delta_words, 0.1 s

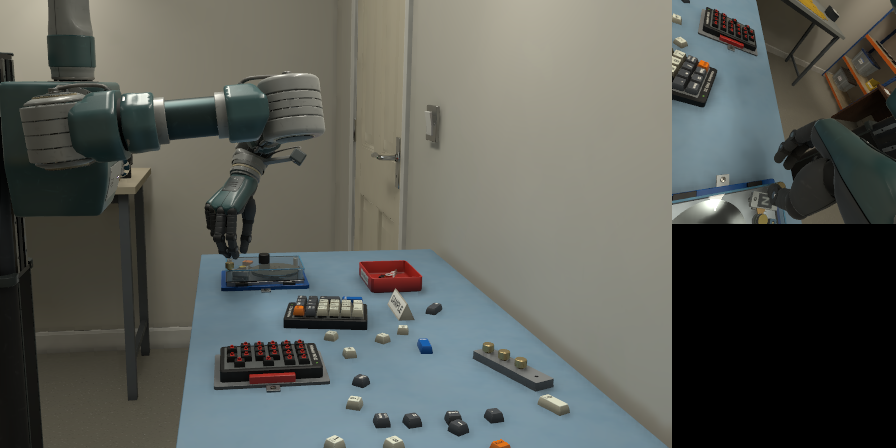R -181 316 1323, 2 100 0, -43 1 -90, 24, tips 15 27 124, 24 66 125, 6 66 125, -10 40 66, -21 40 59. Base. Camera 1246, 0 20 98, 100 -1 0

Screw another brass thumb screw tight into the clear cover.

R right 43 up 4 near 39 tipnear 1 ccw 11 close 1t500500500i500500500m500500500r500500500l500499501
